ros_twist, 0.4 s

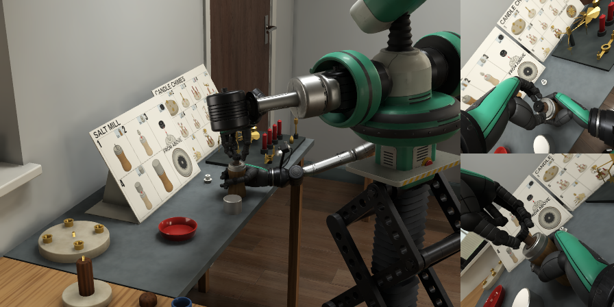R 426 285 65, 2 99 -10, 100 -2 5, 0, tips 15 35 121, 21 59 124, 5 39 115, -12 50 119, -27 90 109. L 422 242 141, -1 1 -100, -99 -13 1, 32, tips 15 -24 124, 24 -70 126, 6 -71 126, -10 -41 59, -22 -41 53. Base. Camera -1098 1408 899, 75 -56 -37, -60 -80 0

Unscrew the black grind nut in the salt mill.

right_twist: {linear: {x: 0.000, y: 0.000, z: 0.000}, angular: {x: 0.00, y: 0.00, z: 0.00}}
right_gripper: {position: 0.000}
right_thumb: {thumb_x: 0.000, thumb_y: 0.000, thumb_z: 0.000}
right_index: {index_x: -0.001, index_y: -0.003, index_z: -0.002}
right_middle: {middle_x: 0.000, middle_y: 0.000, middle_z: 0.000}
right_ring: {ring_x: 0.000, ring_y: 0.000, ring_z: 0.000}
right_little: {little_x: 0.000, little_y: 0.000, little_z: 0.000}
left_twist: {linear: {x: -0.003, y: -0.001, z: -0.003}, angular: {x: -0.01, y: 0.00, z: -1.63}}
left_gripper: {position: 0.033}
left_thumb: {thumb_x: 0.000, thumb_y: 0.000, thumb_z: 0.000}
left_index: {index_x: 0.000, index_y: 0.000, index_z: 0.000}
left_middle: {middle_x: 0.000, middle_y: 0.000, middle_z: 0.000}
left_ring: {ring_x: 0.000, ring_y: 0.000, ring_z: 0.011}
left_little: {little_x: -0.001, little_y: 0.001, little_z: 0.007}
cmd_vel: {linear: {x: 0.000, y: 0.000}, angular: {z: 0.000}}
